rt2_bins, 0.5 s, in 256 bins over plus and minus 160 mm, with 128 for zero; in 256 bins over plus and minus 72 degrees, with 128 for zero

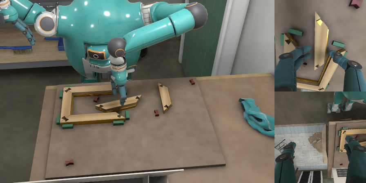R 290 -330 270, 0 0 -100, 0 100 0, 126, tips 0 -75 146, 12 74 147, -12 74 147. L 424 60 73, 0 0 -100, 97 22 0, 47, tips 0 32 146, 12 -32 147, -12 -32 147. Base. Camera 1339 38 950, -73 7 -68, 10 100 0

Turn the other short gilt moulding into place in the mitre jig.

0 128 128 128 128 128 128 0 128 128 128 128 128 128 128 128 128 128 128 106 129 128 128 203 128 119 128 128 137 128 128 137 128 128 128 128
